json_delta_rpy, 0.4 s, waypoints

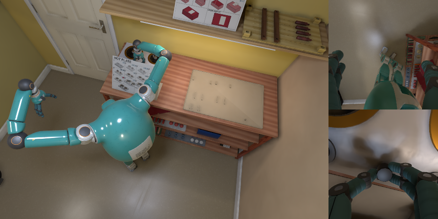R 446 -473 956, 0 -1 -100, -60 -80 1, 16, tips 0 -17 145, 12 16 146, -12 16 146. L 362 320 1188, 0 0 -100, 47 -88 0, 126, tips 0 75 145, 12 -74 147, -12 -74 147. Base. Camera -570 153 2313, 33 -32 -89, -65 -76 3

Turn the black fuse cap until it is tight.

{"right": {"position": {"x": 2.6, "y": -1.6, "z": -1.5}, "rotation": {"roll": 0.9, "pitch": -0.5, "yaw": -49.6}, "grip": 0.01, "thumb": {"thumb_x": 0.0, "thumb_y": 11.9, "thumb_z": -4.6}, "index": {"index_x": 0.0, "index_y": -9.4, "index_z": -3.6}, "middle": {"middle_x": 0.0, "middle_y": -10.5, "middle_z": -3.4}}, "left": {"position": {"x": 0.4, "y": -0.3, "z": 0.1}}}
